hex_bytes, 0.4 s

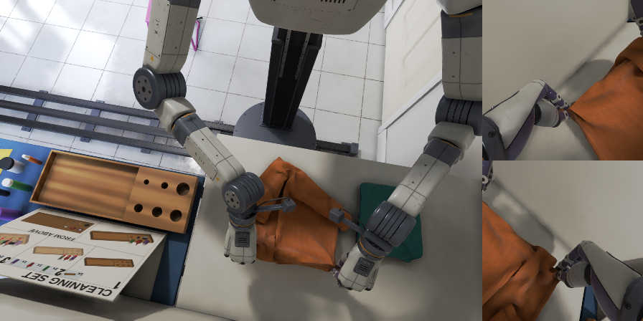R 1 785 1, -1 100 -6, -5 -6 -100, 0, tips 14 40 125, 22 51 126, 3 51 126, -13 47 122, -28 49 109. L 236 782 -52, -3 100 -6, 38 7 92, 0, tips 15 -38 126, 22 -52 126, 6 -52 126, -13 -47 121, -28 -49 109. Base. Camera 893, -2 95 30, 100 2 0

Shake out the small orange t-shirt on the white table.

7786E249078287271BFFF8008008008008008008008008008008008008008008008BC90649586C8758B8FFF800800800800800800800800800800800800800800800800800800
